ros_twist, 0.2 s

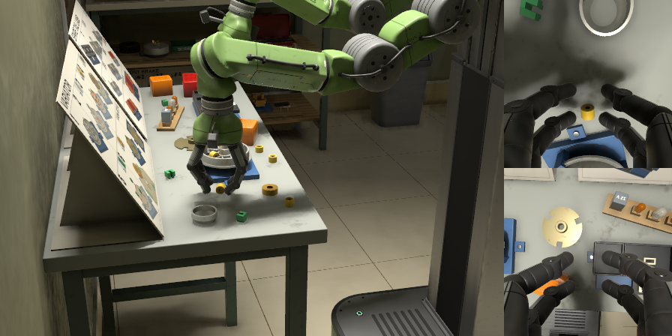R 529 -117 141, 34 3 -94, 8 -100 0, 30, tips 18 -23 146, 18 23 147, -18 23 146, -18 -23 147. L 588 241 30, 1 -2 -100, 96 -28 2, 26, tips 18 21 146, 18 -20 146, -18 -21 147, -18 21 147. Base. Camera 748 1464 605, -17 -90 -40, -98 19 -1

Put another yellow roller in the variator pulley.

right_twist: {linear: {x: 0.000, y: 0.000, z: 0.000}, angular: {x: 0.00, y: 0.00, z: 0.00}}
right_gripper: {position: 0.030}
right_thumb: {thumb_x: 0.000, thumb_y: 0.000, thumb_z: 0.000}
right_index: {index_x: 0.000, index_y: 0.000, index_z: 0.000}
right_middle: {middle_x: 0.000, middle_y: 0.000, middle_z: 0.000}
right_ring: {ring_x: 0.000, ring_y: 0.000, ring_z: 0.000}
left_twist: {linear: {x: 0.018, y: -0.013, z: 0.047}, angular: {x: 0.03, y: -0.31, z: -1.21}}
left_gripper: {position: 0.025}
left_thumb: {thumb_x: 0.000, thumb_y: -0.006, thumb_z: 0.000}
left_index: {index_x: 0.000, index_y: 0.000, index_z: 0.000}
left_middle: {middle_x: 0.000, middle_y: 0.000, middle_z: 0.000}
left_ring: {ring_x: 0.000, ring_y: 0.000, ring_z: 0.000}
cmd_vel: {linear: {x: 0.000, y: 0.000}, angular: {z: 0.00}}
